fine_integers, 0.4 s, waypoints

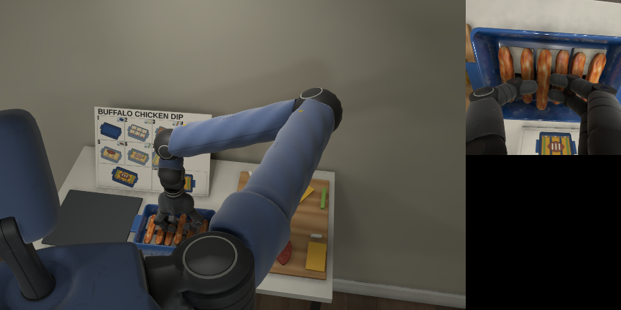R 652 -253 53, 0 0 -100, 41 91 0, 18, tips 0 -22 158, 15 19 160, -15 19 160. Camera -334 -163 1332, 69 -19 -70, -28 -96 -2
65163,-25292,5345,-6600,-30695,64,1807,0,-2166,15806,1517,1893,15965,-1517,1889,15984

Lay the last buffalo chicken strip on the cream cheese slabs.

65188,-25263,4624,-6619,-30722,-93,1962,0,-2322,15811,1517,2043,15968,-1517,2039,15984
